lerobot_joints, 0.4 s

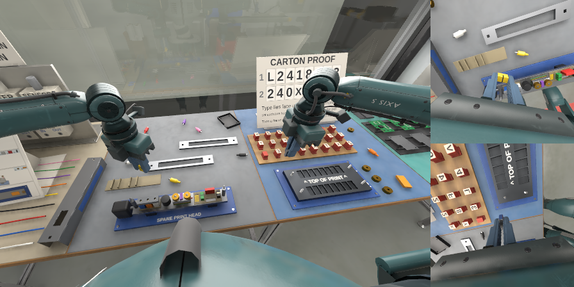R joints 91 63 -94 112 -91 88 -41, 419 -285 931, 0 -1 -100, -100 0 0, 7. L joints 94 43 -100 109 92 -81 37, 432 156 920, 0 -3 -100, -48 -87 3, 21. Torso joints 377. Base. Head -8 45. Camera 110 -11 1307, 70 -10 -71, -14 -99 0
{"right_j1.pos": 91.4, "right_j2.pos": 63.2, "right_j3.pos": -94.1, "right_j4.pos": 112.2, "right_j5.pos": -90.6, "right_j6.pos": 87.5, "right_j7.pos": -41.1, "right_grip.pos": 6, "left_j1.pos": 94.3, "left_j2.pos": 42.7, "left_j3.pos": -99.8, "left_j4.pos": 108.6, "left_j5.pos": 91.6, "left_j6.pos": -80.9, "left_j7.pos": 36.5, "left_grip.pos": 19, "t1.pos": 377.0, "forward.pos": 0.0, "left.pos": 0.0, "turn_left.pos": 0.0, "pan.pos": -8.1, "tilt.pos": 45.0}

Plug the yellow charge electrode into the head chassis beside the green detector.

{"right_j1.pos": 91.7, "right_j2.pos": 63.2, "right_j3.pos": -93.9, "right_j4.pos": 112.3, "right_j5.pos": -90.4, "right_j6.pos": 87.8, "right_j7.pos": -41.1, "right_grip.pos": 0, "left_j1.pos": 94.1, "left_j2.pos": 29.7, "left_j3.pos": -96.9, "left_j4.pos": 114.7, "left_j5.pos": 91.4, "left_j6.pos": -79.0, "left_j7.pos": 11.9, "left_grip.pos": 0, "t1.pos": 374.5, "forward.pos": 0.0, "left.pos": -0.1, "turn_left.pos": 0.0, "pan.pos": -8.0, "tilt.pos": 45.0}
